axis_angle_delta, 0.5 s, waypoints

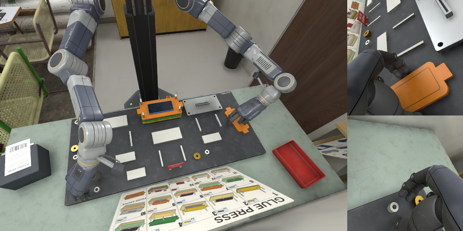R 727 -291 53, 0 0 -100, 64 -77 0, 31, tips 15 24 124, 23 70 125, 6 70 126, -10 41 66, -21 39 60. L 577 341 27, 0 -1 -100, -18 98 -1, 70, tips 15 -4 125, 24 -89 125, 6 -89 126, -10 -40 66, -21 -39 59. Base. Camera 870 -79 654, -51 18 -84, 25 97 5

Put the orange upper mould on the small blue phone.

right position: 0.0 0.0 0.0; rotation: 0.19 -0.15 0.97 0.7; thumb: 0.0 -0.1 0.0; index: 0.0 0.0 0.0; middle: 0.0 0.0 0.0; ring: 0.0 0.0 0.0; little: 0.1 0.0 0.0
left position: 0.0 0.0 -0.1; rotation: 0.68 0.72 -0.13 0.2; gripper: 6.0; thumb: 0.0 -0.5 -0.1; index: 0.0 0.7 0.0; middle: 0.0 0.4 -0.1; ring: 0.0 0.0 0.0; little: 0.0 0.0 0.0
base: 0.0 0.0 0.0
